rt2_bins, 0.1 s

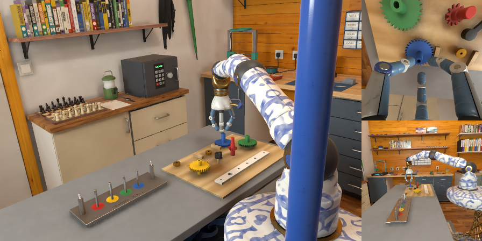R 658 -180 85, 0 1 -100, 12 99 1, 29, tips 0 -23 146, 20 11 146, -20 11 146. Base. Camera -392 524 573, 85 -41 -33, -46 -89 -7

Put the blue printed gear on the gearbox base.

0 128 128 127 128 128 128 201 128 128 128 128 128 128 128 128 128 128 128 128
